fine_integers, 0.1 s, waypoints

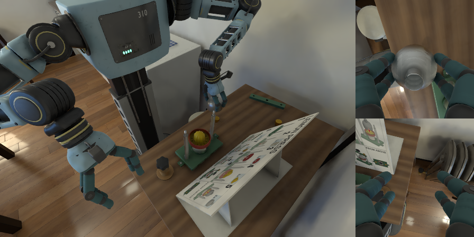R 444 -277 260, 49 10 -86, 20 -98 0, 69, tips 19 -43 131, 19 42 131, -19 43 131, -19 -42 131. L 308 217 110, 5 18 -98, 96 -26 0, 57, tips 19 36 131, 19 -37 131, -19 -39 131, -19 38 131. Base. Camera 655 -251 620, -56 40 -73, 64 76 -7
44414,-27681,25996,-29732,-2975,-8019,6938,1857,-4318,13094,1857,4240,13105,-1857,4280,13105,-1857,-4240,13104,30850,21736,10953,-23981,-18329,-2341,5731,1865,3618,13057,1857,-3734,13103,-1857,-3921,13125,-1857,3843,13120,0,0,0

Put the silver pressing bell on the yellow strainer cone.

44438,-27703,26011,-29694,-2959,-7931,6930,1857,-4335,13142,1857,4318,13157,-1857,4259,13155,-1857,-4319,13156,30689,15335,13953,-24598,-17553,-2375,4288,1838,2401,12891,1857,-1852,12811,-1857,-1735,12831,-1857,1741,12828,8,9,10
